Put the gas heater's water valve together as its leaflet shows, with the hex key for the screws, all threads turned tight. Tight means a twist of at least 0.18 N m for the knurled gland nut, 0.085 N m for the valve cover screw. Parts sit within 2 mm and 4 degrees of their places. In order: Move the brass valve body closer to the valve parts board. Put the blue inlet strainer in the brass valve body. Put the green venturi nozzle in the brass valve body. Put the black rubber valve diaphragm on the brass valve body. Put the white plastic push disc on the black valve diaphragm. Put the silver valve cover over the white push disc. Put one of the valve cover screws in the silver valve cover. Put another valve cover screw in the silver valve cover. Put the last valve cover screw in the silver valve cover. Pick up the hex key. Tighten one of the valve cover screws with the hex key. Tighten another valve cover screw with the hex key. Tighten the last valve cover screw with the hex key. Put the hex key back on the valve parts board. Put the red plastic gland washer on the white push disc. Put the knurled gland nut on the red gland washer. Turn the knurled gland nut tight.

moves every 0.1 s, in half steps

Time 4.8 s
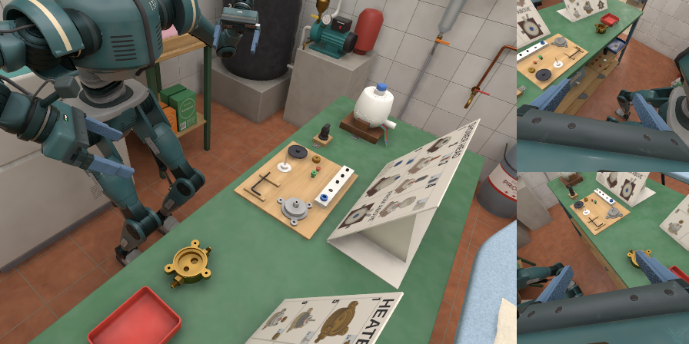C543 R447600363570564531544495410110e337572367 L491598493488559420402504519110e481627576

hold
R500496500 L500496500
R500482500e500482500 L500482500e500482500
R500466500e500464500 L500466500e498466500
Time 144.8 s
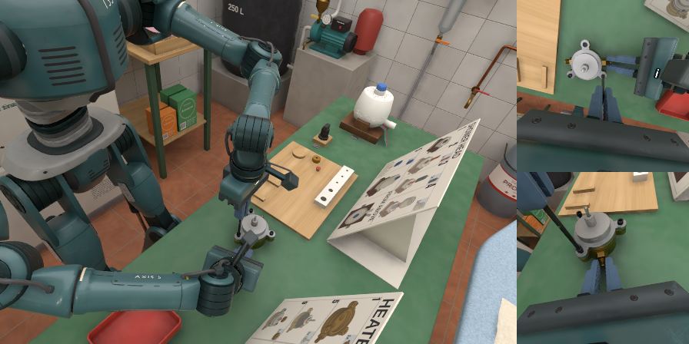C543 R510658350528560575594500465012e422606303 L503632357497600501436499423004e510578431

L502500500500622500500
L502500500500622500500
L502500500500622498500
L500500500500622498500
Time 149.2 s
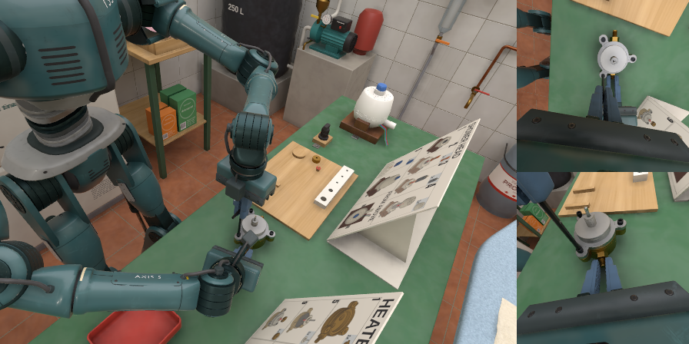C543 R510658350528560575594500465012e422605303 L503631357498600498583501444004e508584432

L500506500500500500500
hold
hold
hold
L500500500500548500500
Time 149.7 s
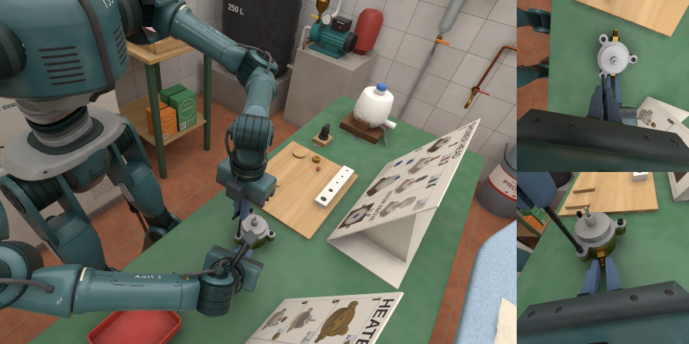C543 R510658350528560575594500465012e422605303 L503632356498600498583501444004e508585432

L500500500500598500500
L500500502500620500500
L500500502500622500500
L500500502500622498500
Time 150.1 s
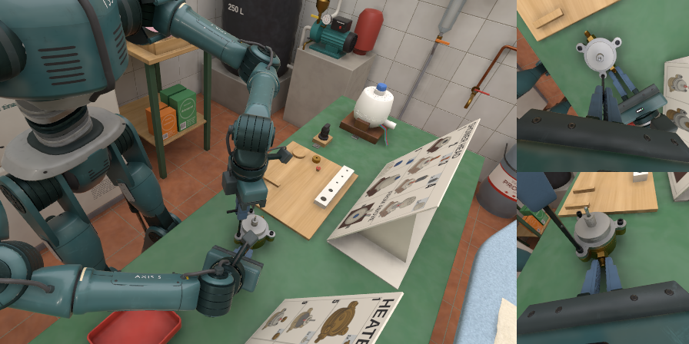C543 R510658350528560575594500465012e423605303 L503632357496600499520499402004e509581432

L500500500502622498500
L500500500502622498500
L502500500500622500500
L502500500500622500500
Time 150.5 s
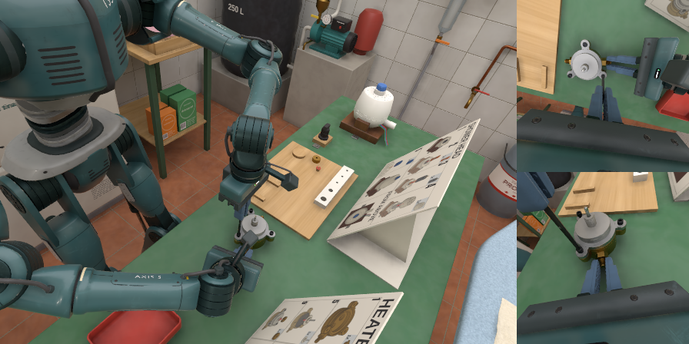C543 R510658350528560575594500465012e423605303 L503632357497600501436499423004e510577431

L502500500500622500500
L502500500500622498500
L502500500500622500500
L502500500500624500500
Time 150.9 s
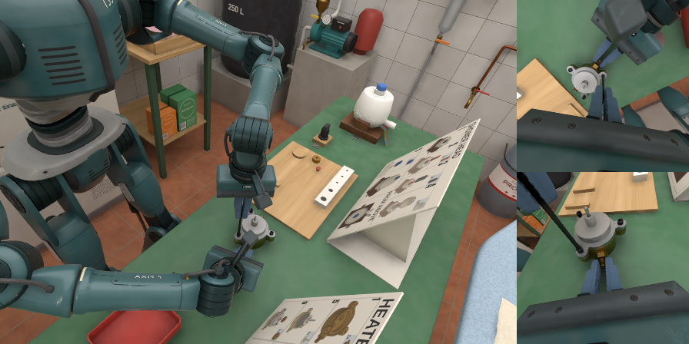C543 R510658350528560575594500465012e423605303 L503632357498600502401499490004e511574431

L502500500500624500500
L502500500498622500500
L502500500500622500500
L500500500500622498500
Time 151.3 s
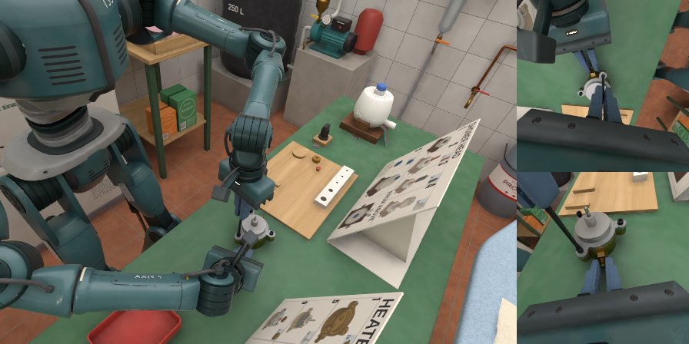C543 R510658350528560575594500465012e423605303 L503633357499600501438499578004e511572431

L500500500500622498500
L502500500500622500500
L502500498502622500500
L500500498502622498500
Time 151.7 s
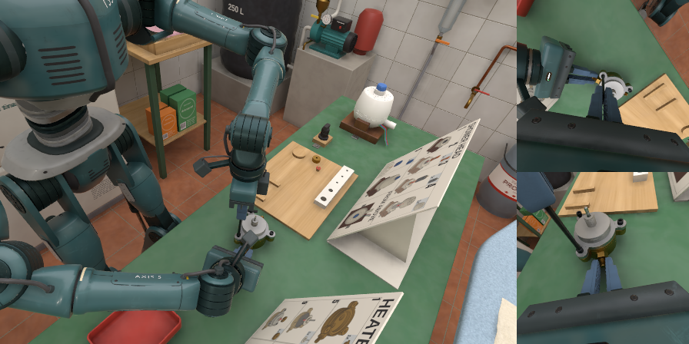C543 R510658350528560575594500465012e423605303 L503633357500600499522501598004e512570431

L500500500500622498500
L500500500500624500500
L502498500500614500500
L500492500500570498500
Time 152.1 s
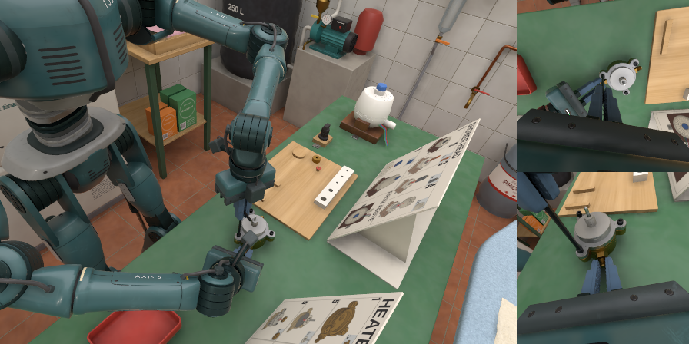C543 R510658350528560575594500465012e422605303 L503633357499600498589502546004e512568432

L500484500500514498500
L500486500500450500500
L500496500500404502500
L500500500500384500500
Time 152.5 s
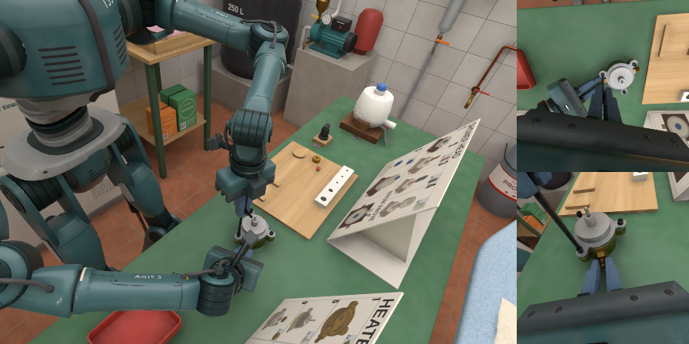C543 R510658350528560575594500465012e423605303 L503630357500600498574501567004e512567432

L500500500500380500500
L500500500500378500500
L500500500500378500500
L498500500500380500500
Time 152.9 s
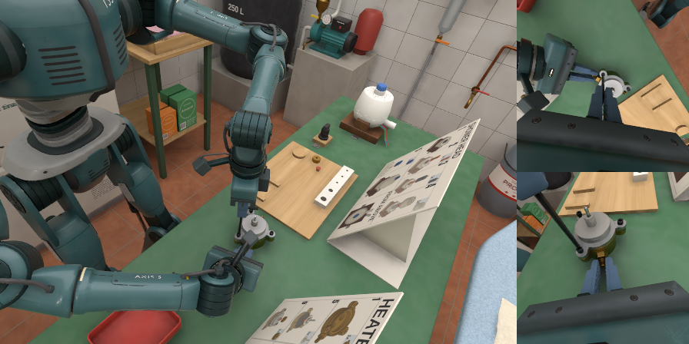C543 R510658350528560575594500465012e422605303 L503630357500600500496500600004e512569431

L498500502498380500500
L500500502498378500500
L500500500500378500500
L500500500500378500500
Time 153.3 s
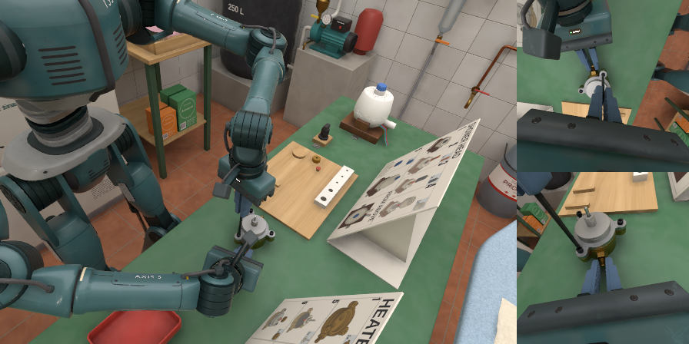C543 R510658350528560575594500465012e422605303 L503630357499600501420499560004e512571431

L500500500500378500500
L500500500500378500500e496522500
L498502500500380500500
L498500500500380500500
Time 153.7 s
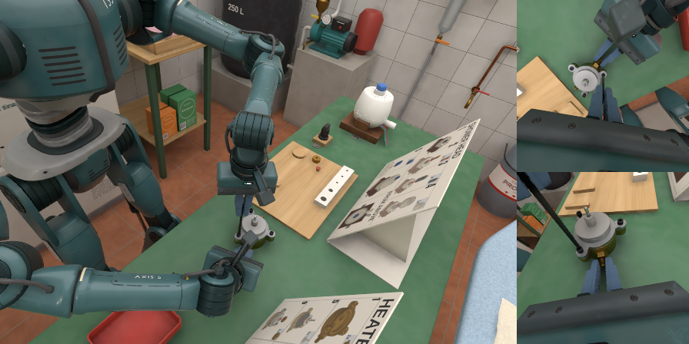C543 R510658350528560575594500465012e422606303 L503631357498600501403498477004e511575431

L500500500500378500500
L500500500500378500500
L500500498500378500500
L500500498500378500500
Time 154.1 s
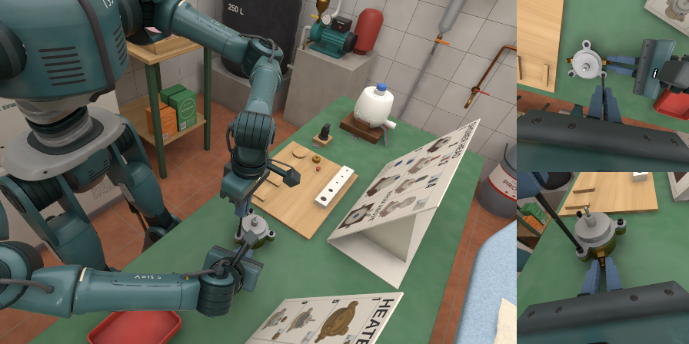C543 R510658350528560575594500465012e422606303 L503630357497600500456499410004e510577432

L500500498500378500500
L498500500500380500500
L500502500500380500500
L500502500500378500500
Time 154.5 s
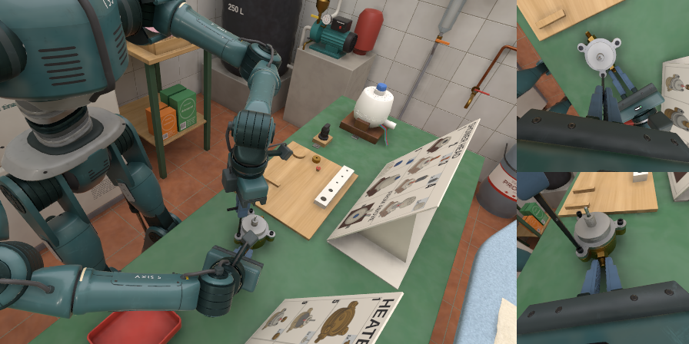C543 R510658350528560575594500465012e422606303 L503630357497600499541500409004e510581432

L500504500500386500500
L500506500500428500500
L500508500500472500500
L500508498
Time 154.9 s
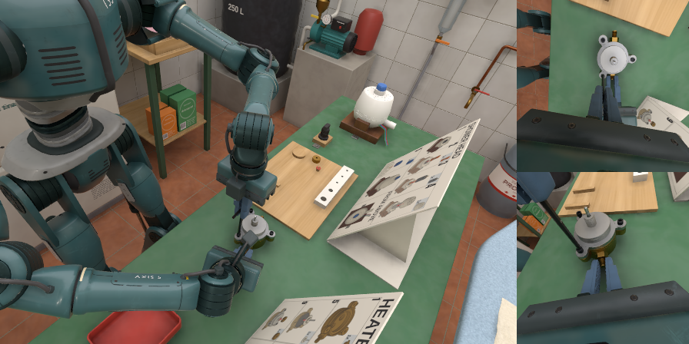C543 R510658350528560575594500465012e422606303 L503632357498600498583501444004e509583432

L500506498
hold
L500502502
hold
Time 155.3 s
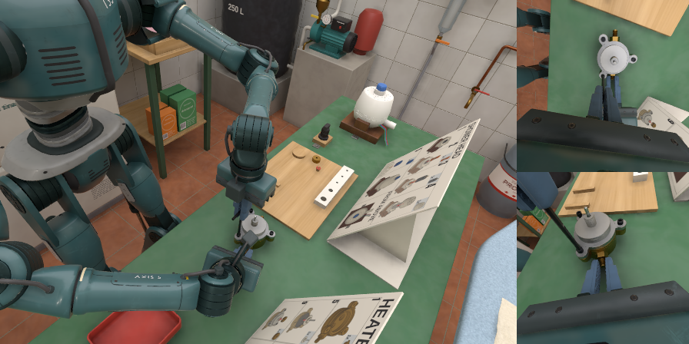C543 R510658350528560575594500465012e422606303 L503632356498600498583501444004e509584432

hold
L500500500502548500500
L500500500502598500500
L500500500502620500500
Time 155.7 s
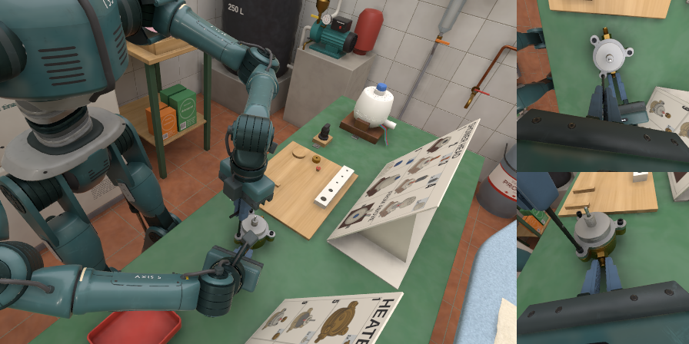C543 R510658350528560575594500465012e422606303 L503633356497600499559501420004e509582432

L500500502500622500500
L500500502500622500500
L502500502500622498500
L502500500500622498500
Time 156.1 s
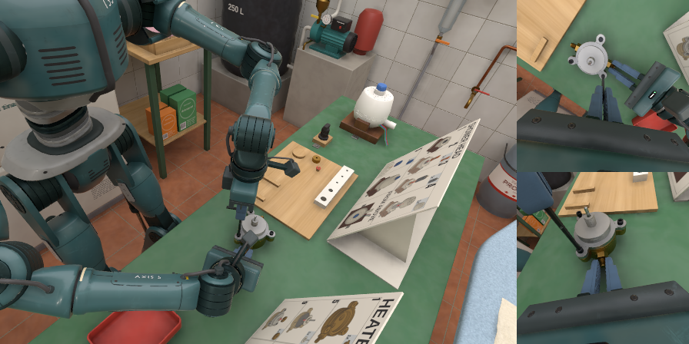C543 R510658350528560575594500465012e422606303 L503633357497600500475499403004e510579432

L502500500500622500500
L502500500500622500500
L502500500500622498500
L500500500500624498500
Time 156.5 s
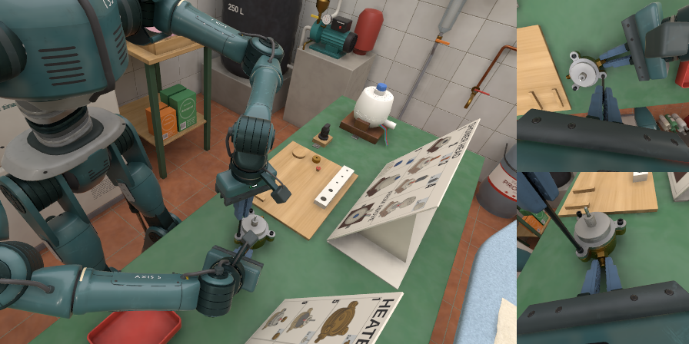C543 R510658350528560575594500465012e422606303 L503633357497600501409498458004e511575431

L502500500500624498500
L502500500500622500500
L502500500500622500500
L502500500500622500500
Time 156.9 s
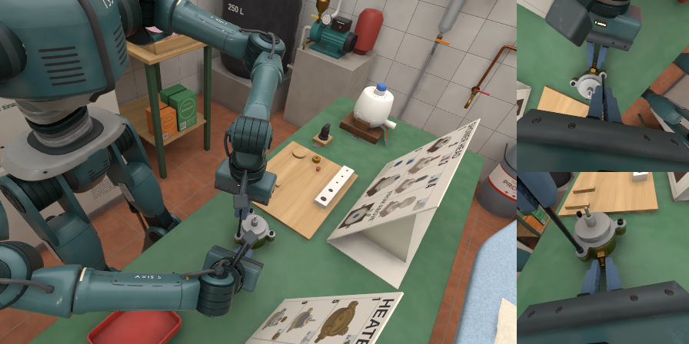C543 R510658350528560575594500465012e422606303 L503633357499600501411499545004e511573431

L502500500500622500500
L502500500500622500500
L500500500500622498500
L500500500500622498500
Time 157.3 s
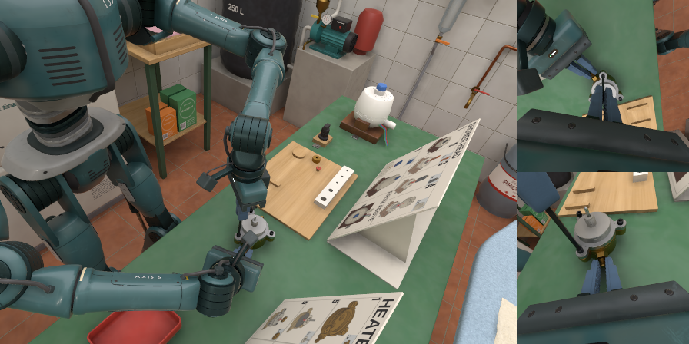C543 R510658350528560575594500465012e422606303 L503633357500600500478500598004e512571431

L502500500500622500500
L502500500502622500500
L500500500500622498500
L500500500500624498500
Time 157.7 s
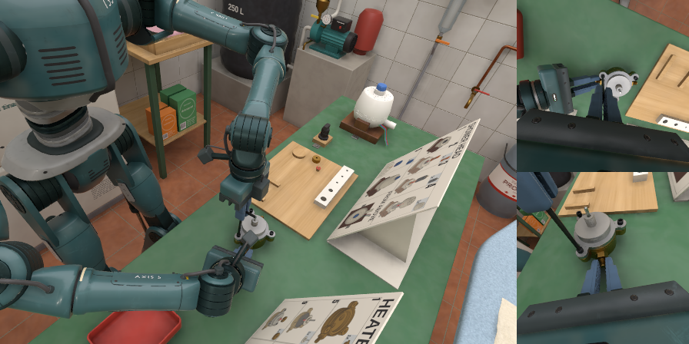C543 R510658350528560575594500465012e422605303 L503633357500600498562501579004e512569432

L500498500500614498500
L500492500502568500500
L500484500502514500500
L500486500502452500500
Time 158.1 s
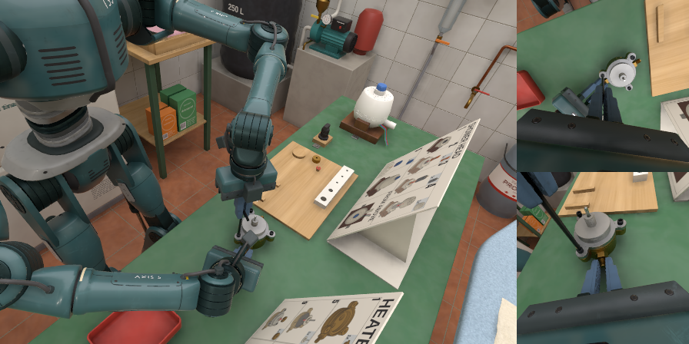C543 R510658350528560575594500465012e422606303 L503631357499600498592502539004e512567432

L500494500500404500500
L500500500498382500500
L500502500500380500500
L500500500500380500500
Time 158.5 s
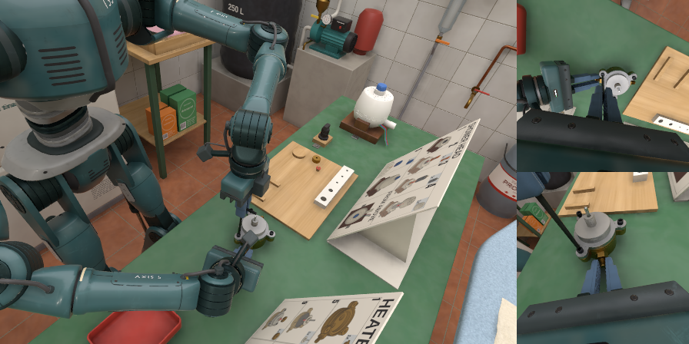C543 R510658350528560575594500465012e422606303 L503631357500600499539501592004e512568432

L500500500500378500500
L498500500498378500500
L498500500500378500500
L500500502500380500500
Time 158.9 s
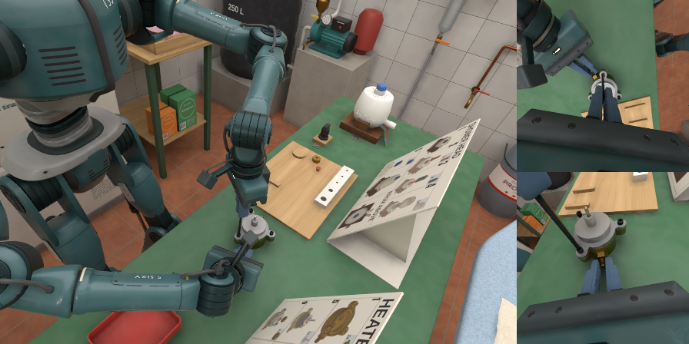C543 R510658350528560575594500465012e422606303 L503631357500600500454500589004e512570431

L500500500500380500500
L500500500500378500500
L498500500500378500500
L498500500500378500500
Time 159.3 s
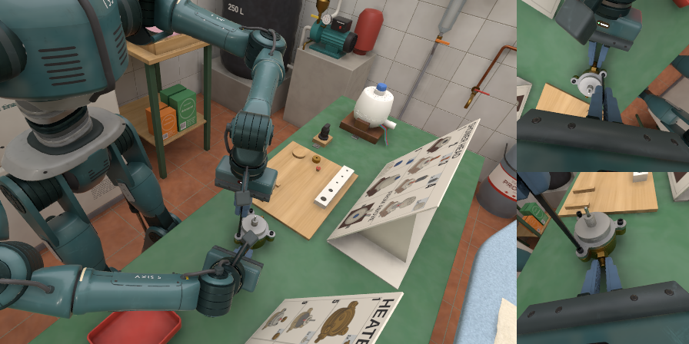C543 R510658350528560575594500465012e422606303 L503631357499600501402498521004e511572431

L500500500500378500500
L500500500500378500500
L500500500500380500500
L500500500500380500500
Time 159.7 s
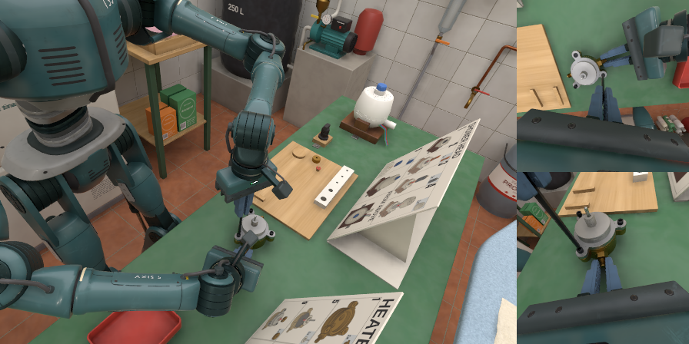C543 R510658350528560575594500465012e422606303 L503631357497600501422498438004e511574431

L500500498500378500500
L498500498500378500500
L498500500500378500500
L500500500500378500500
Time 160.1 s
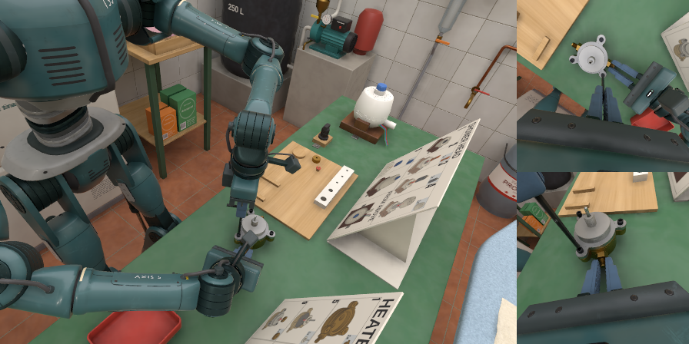C543 R510658350528560575594500465012e422606303 L503630357497600499499499400004e511577432

L502502500500378500500
L500502498500378500500
L500504500500388500500
L500506500500428500500
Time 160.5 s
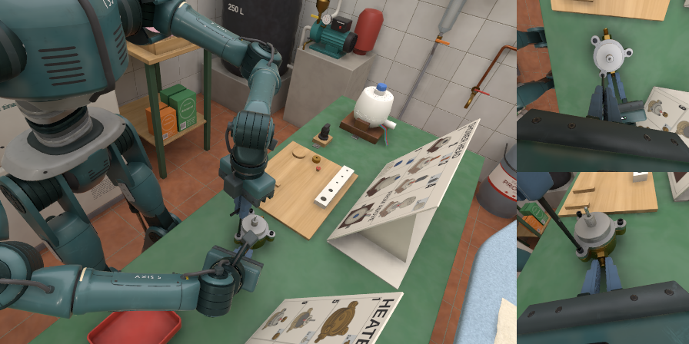C543 R510658350528560575594500465012e422606303 L503631357498600498575500434004e510580433

L500508500
L500510500
L500508500500500500500
hold
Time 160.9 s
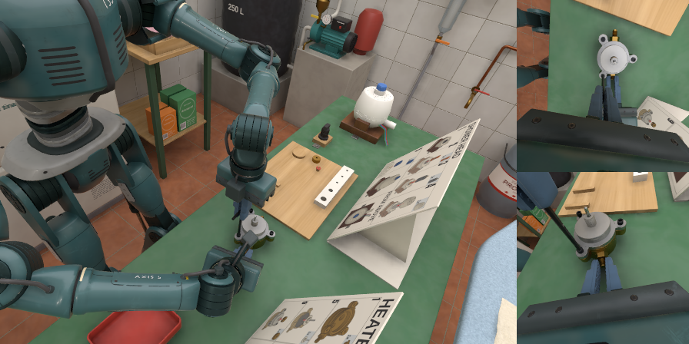C543 R510658350528560575594500465012e422606303 L503633356498600498583500444004e510581433

hold
L500500500502500500500
hold
hold
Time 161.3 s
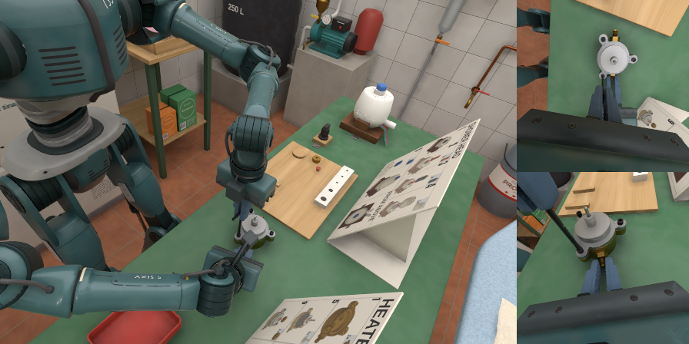C543 R510658350528560575594500465012e422606303 L503633356498600498583501444004e509581432

L500500502500550500500
L500500502500598500500
L500500502500620500500
L500500500502622500500
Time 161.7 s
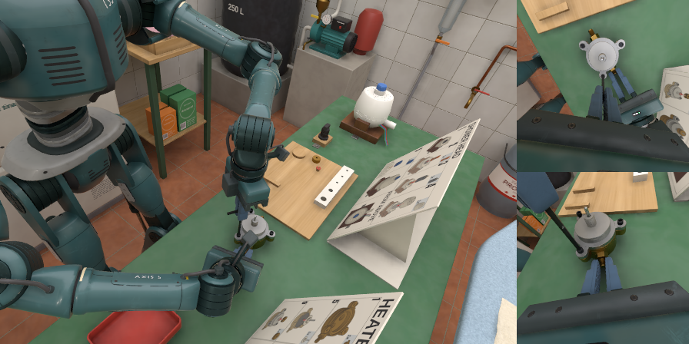C543 R510658350528560575594500465012e422606303 L503633357496600499530500405004e510579433

L500500500502622498500
L500500502500622498500
L502500502500622500500
L502500502500622500500
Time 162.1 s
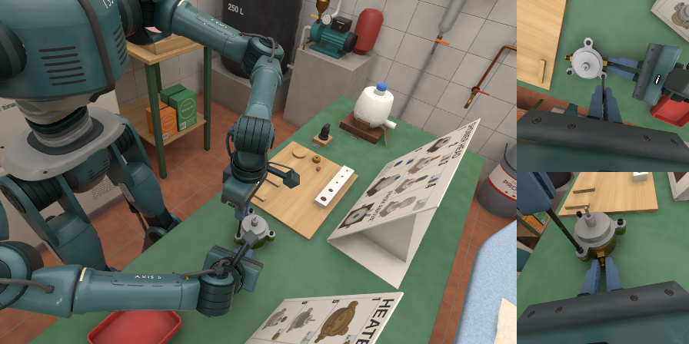C543 R510658350528560575594500465012e422606303 L503633357497600501445499417004e511576432

L502500500500622498500
L502500500500624498500
L502500500500624500500
L502500500500622500500
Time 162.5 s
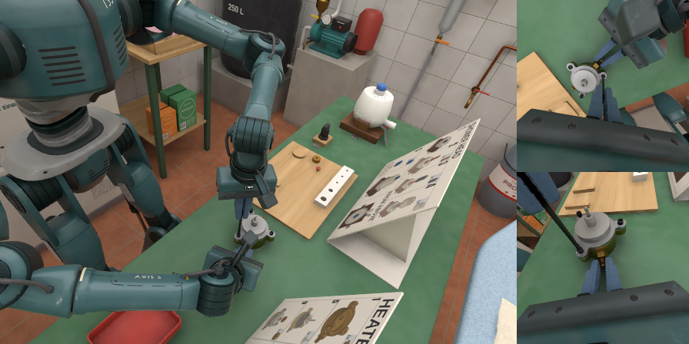C543 R510658350528560575594500465012e422606303 L503633357498600501400498491004e511573431

L500500500500622498500
L500500500500622498500
L502500500500622500500
L502500500500622500500
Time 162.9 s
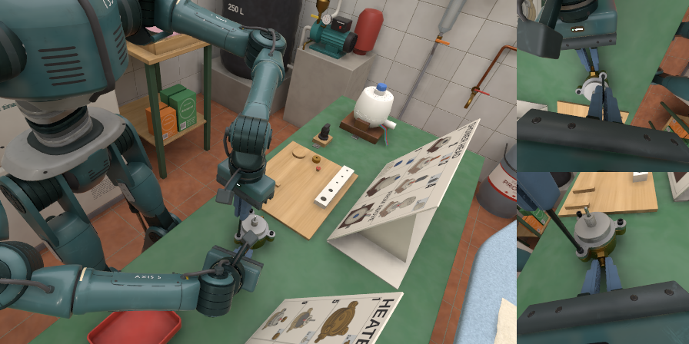C543 R510658350528560575594500465012e422606303 L503633357499600501430499572004e512571431

L502500500500622500500
L502500500500622498500
L502500500500622498500
L502500500502622498500
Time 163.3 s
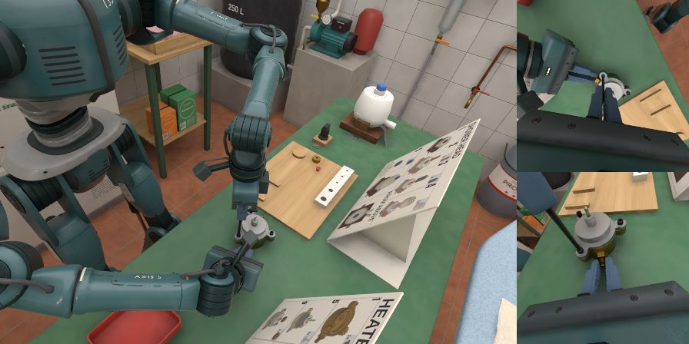C543 R510658350528560575594500465012e422606303 L503633357500600499511501599004e512569432

L502500500502622498500
L500500498500624498500
L500500500500624498500
L500498500500614500500
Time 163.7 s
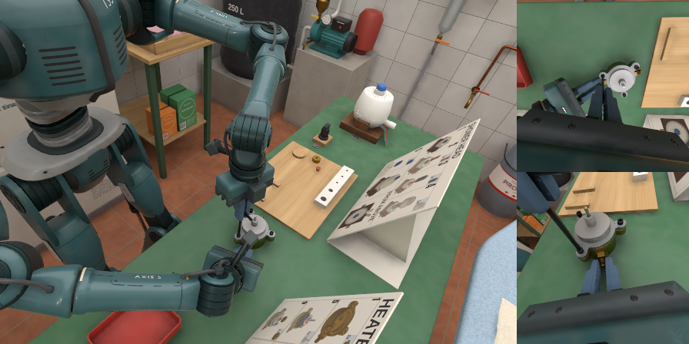C543 R510658350528560575594500465012e422606303 L503633357499600498584502554004e512568432

L500492500500568500500
L500484500502512500500
L500486500502450498500
L500494500500404500500
